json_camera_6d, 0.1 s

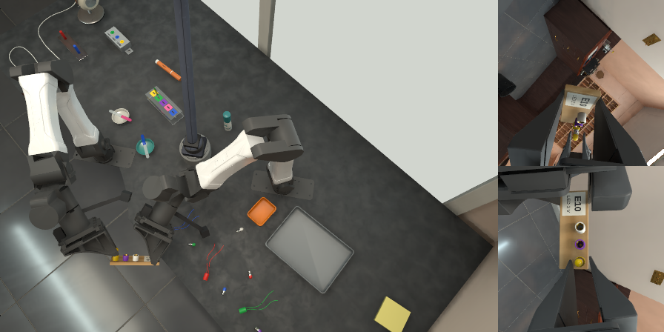R -337 209 888, 36 88 31, 42 14 -89, 23. L -245 239 932, -51 86 -1, 26 14 -95, 43. Camera 1896, 0 -36 -93
{"right": {"position": [-0.337, 0.209, 0.888], "rotation": [0.832, -0.451, 0.323, 0.425, 0.143, -0.894], "gripper": 0.023}, "left": {"position": [-0.245, 0.239, 0.932], "rotation": [0.817, 0.492, 0.300, 0.264, 0.143, -0.954], "gripper": 0.043}}

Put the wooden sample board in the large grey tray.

{"right": {"position": [-0.336, 0.209, 0.888], "rotation": [0.636, -0.508, 0.581, 0.730, 0.151, -0.667], "gripper": 0.023}, "left": {"position": [-0.245, 0.239, 0.932], "rotation": [0.817, 0.493, 0.300, 0.264, 0.144, -0.954], "gripper": 0.038}}
